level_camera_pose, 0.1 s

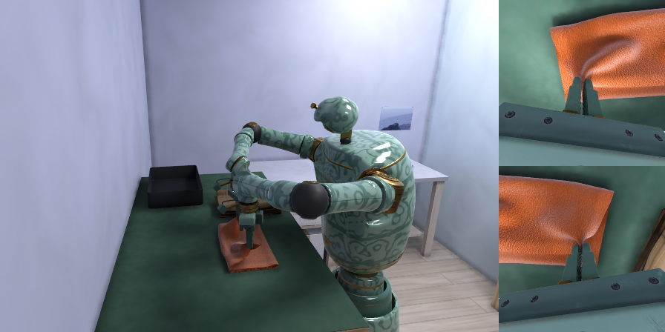R -28 600 1248, 5 100 1, -47 2 88, 4. L 11 600 1041, 5 100 1, 12 -1 99, 5. Base. Camera 677, 0 30 95, 100 -1 0
R493650562505600501453502588004 L503650510505600501512499599005 B500500500

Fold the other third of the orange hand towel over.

R496653563507600501451503587004 L505653511507600501516498599005
